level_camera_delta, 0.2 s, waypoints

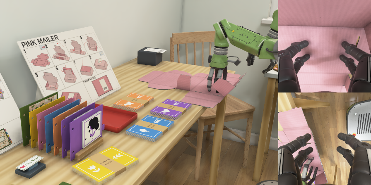R 571 416 1544, -29 95 9, 76 29 -58, 60, tips 19 -38 146, 18 38 147, -18 38 146, -18 -38 146. L 357 481 1434, -1 100 1, -46 0 -89, 75, tips 18 46 147, 18 -45 146, -18 -45 146, -18 47 146. Base. Camera 1278, 1 34 94, 100 -2 0

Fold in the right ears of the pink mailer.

R521567499504484505499t500500500i500500500m500500500r500500500 L501511498499500499501t500500500i500499501m500500500r500499501 B500500500
